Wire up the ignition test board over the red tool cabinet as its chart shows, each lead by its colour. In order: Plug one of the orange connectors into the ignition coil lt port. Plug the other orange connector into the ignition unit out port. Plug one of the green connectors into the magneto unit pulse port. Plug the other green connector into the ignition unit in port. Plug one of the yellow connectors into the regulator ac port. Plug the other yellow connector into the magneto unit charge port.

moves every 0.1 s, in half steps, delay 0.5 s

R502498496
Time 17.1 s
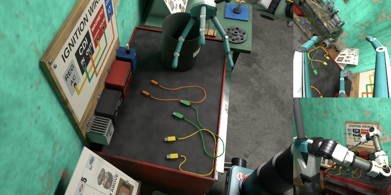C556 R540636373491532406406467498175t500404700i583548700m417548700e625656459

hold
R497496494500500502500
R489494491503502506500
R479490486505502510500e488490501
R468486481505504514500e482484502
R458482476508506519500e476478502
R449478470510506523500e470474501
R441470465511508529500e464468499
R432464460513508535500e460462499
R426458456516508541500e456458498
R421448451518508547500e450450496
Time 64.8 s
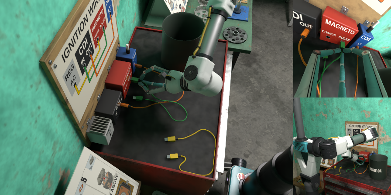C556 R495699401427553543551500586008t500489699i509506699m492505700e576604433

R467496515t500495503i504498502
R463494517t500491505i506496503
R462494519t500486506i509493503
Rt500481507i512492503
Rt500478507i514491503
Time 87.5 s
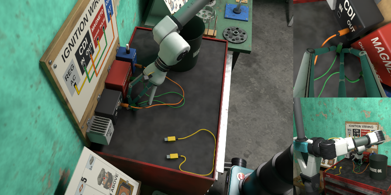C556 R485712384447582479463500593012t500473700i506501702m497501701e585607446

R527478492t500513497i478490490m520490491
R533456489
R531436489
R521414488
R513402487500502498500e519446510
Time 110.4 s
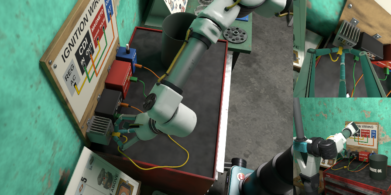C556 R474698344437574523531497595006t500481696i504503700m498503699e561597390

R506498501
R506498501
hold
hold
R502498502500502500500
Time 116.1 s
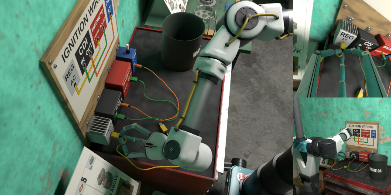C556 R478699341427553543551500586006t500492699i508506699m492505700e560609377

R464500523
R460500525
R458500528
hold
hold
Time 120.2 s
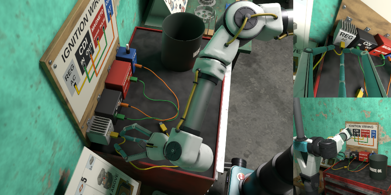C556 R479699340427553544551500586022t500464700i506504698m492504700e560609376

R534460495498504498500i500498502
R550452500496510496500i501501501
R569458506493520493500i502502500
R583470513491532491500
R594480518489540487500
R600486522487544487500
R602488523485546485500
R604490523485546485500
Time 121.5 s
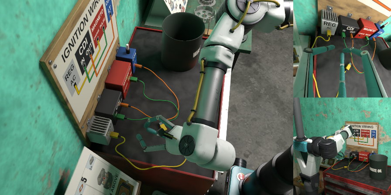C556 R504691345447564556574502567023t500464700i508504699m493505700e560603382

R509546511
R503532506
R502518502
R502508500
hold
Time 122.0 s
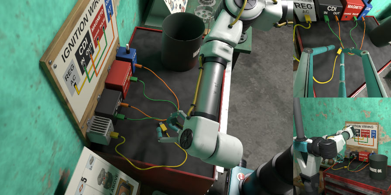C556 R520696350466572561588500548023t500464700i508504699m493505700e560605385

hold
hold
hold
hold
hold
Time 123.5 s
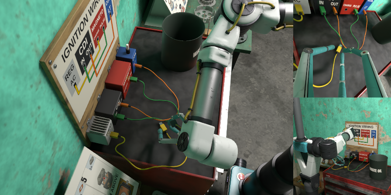C556 R519702352467572561588500547023t500464700i508504699m493505700e560608384

R500520502
R500510500
Rm499500500
Rm496500501
Rm493500502
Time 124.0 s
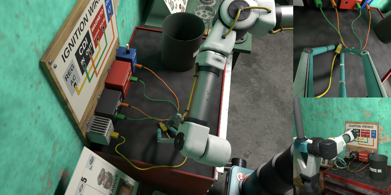C556 R519710356468572561588500547023t500464700i508504699m493505700e560613386

Rm490500503
Rm487500504
Rm485501505
Rt500505500i495498500m502498501
R502504498m503498500
Rt500505500m504497500
Rt500505500
Rt500505500i496499499
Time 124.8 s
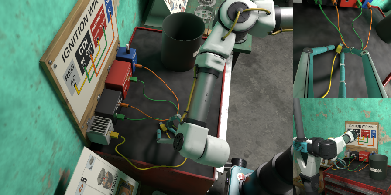C556 R519711356468572561588500547022t500464700i508504699m494504699e560614386

Rt500505500
Rt500505500i495499499
Rt500501500
R500498498t500505498i490496496m507495497
R497486488t500512496i482491491m515490492
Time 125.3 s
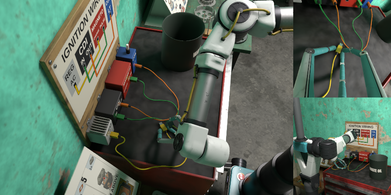C556 R519712356468572561588500547014t500471700i507502701m497502700e560614386

R494470478t500519494i474487487m523486488
R496442476t500513497i480490491m517490492
R497418486t500512497m517490492
R494402503502498500500
R491404517502494500500
R483426532500482500500
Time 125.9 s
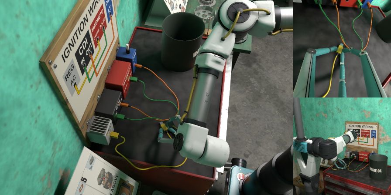C556 R518711355468572561588500547009t500476699i506501700m497501699e560613385

R478454546500468500500i481491491
R471476561500458498500
R466488571502454498500
R462492577502452498500
R461494580502452498500
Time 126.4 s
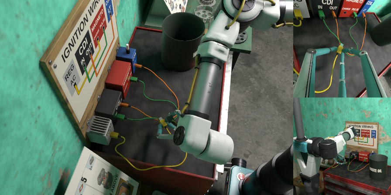C556 R517695355467572561588500548009t500476699i505501700m498501699e561602389

R461494580500452498500
R459494580500452498500
R459494580500450498500
R459494580500450500500
R462496573500452500500
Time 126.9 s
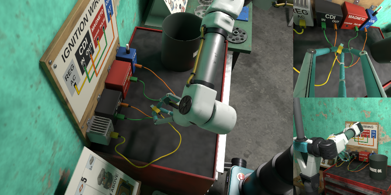C556 R509691367452572549570499571009t500476699i505501700m498501699e566594408

R465500563500458500500e555492584
R466516547502470500500e535502553
R467534531
R473540514
R480532506500498500500
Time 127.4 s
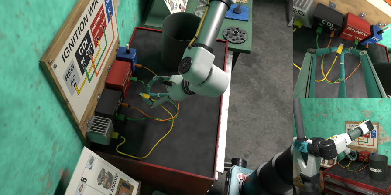C556 R499691382439573531543498590009t500476699i505501700m498501699e577589430

R490518501
R498510498
hold
R500500498
hold
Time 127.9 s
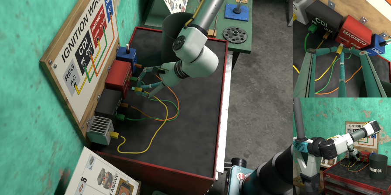C556 R492696390435573521527497596009t500476699i505501700m498501699e580592436

hold
hold
R494498501500498500500
R486498503500494500500
R482498504
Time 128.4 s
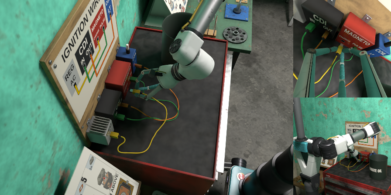C556 R491698390435573520527497596009t500476699i505501700m498501699e579593436

R484498503
R486496501
R488496499
R490496499
R490498501
hold
Rt500514496i479489490m520489490
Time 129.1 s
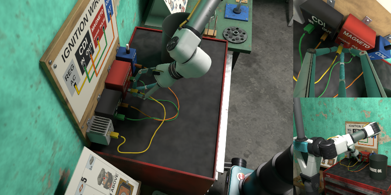C556 R489698391434573519525497597009t500476699i505501700m498501699e580593436

Rt500516495i477488488m522488488
Rt500518494i474487487m524486487
hold
hold
R488498501502506502500t500529489i461479476m537479476
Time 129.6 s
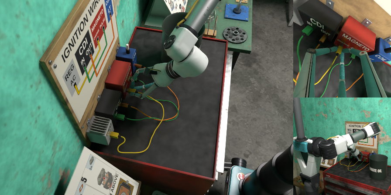C556 R487698391435573518524497597009t500476699i505501700m497501699e579594436

R482498500502512502500t500544480i446470458m552470459
R474498502500514502500t500545479i445470456m553469457
R472498502500510500500t500543480i445469456
R466498507t500542481
R463498509m553467457
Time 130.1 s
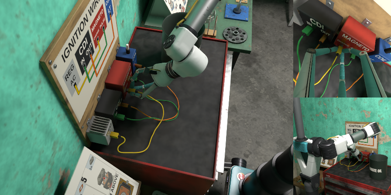C556 R487698391435573519525497597007t500477698i505501700m498501699e579594436

R463498509
R469498509
R490496505i446468457e500494498
R508496503
R512496501
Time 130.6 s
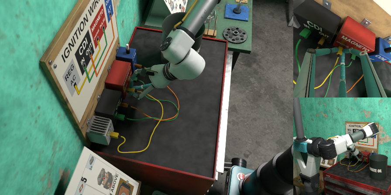C556 R485698391436574522530497595006t500481696i504503699m498503699e577595433

R512496501
hold
hold
hold
Rt500512495i472484484m528483483
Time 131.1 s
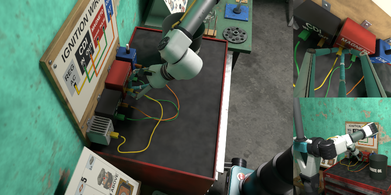C556 R484698391436573522530497595006t500480696i503502699m497503699e577594433

Rt500481500i504502501m495502501
Rt500481500
Rt500480500m496504501
Rt500495501
Rt500504502
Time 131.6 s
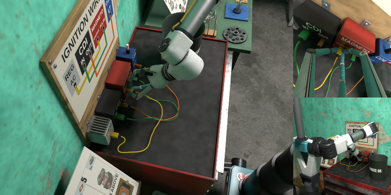C556 R484698391436573523530497595006t500479696i503502699m497502699e577594433

Rt500507503
Rt500505502
Rt500502501
hold
hold
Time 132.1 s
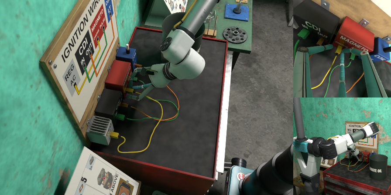C556 R485698392436573523531497595026t500458697i507504700m493504700e577594433

R510480497t500508500i517510500m483509500
R522464496t500502500i522513500m479512500
R546444494500498502500t500495501i524514500m476514500
R569436488500498504500t500486501i519511500m481511500
R596436478501496506500t500483500i517509500m484510500
R614440470501496508500t500483500i516509500m484509500e539454529
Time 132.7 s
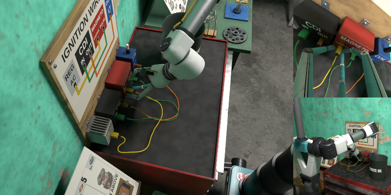C556 R485697392436573523531497595025t500466699i510506700m490506700e577594433

R625446463501494510500t500483500i515509500m485509500e536456525
R629450463501494510500t500483500i515509500m484509500
R627452463501496510500t500486499i512507499m487507499
R620456466501496510500
R606462469503496508500i504502500e512478503
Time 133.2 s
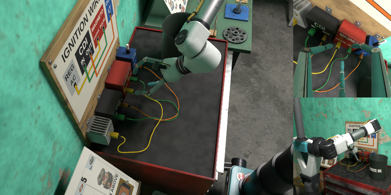C556 R501685389433571521528498596092t500448700i545526700m455526700e584586439

R588468474503496508500t500499500m499501500e508478499
R565474480
R543484486
R525490490500500502500
R513494493
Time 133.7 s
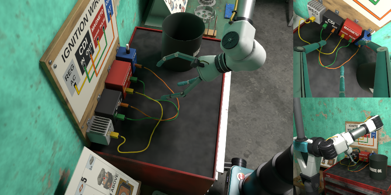C556 R524676382427566519525500597125t500431699i560535699m440534699e589579442

hold
hold
hold
hold
hold
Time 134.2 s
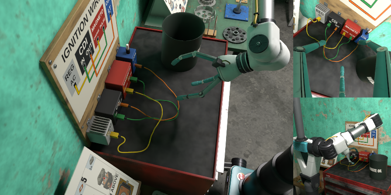C556 R531673380426564518524500597126t500431699i560535700m440535699e589577441

hold
hold
hold
hold
hold
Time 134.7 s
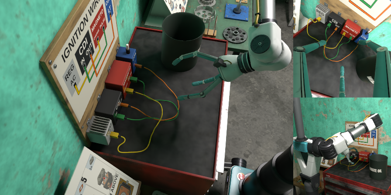C556 R532673380425564518524500597126t500431699i560535700m440535699e589577440

hold
hold
hold
hold
hold
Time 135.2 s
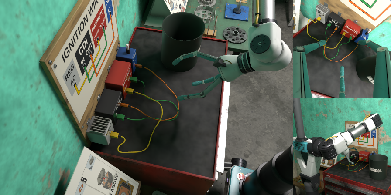C556 R532673380425564518524500597126t500431699i560535700m440535699e589577440

done
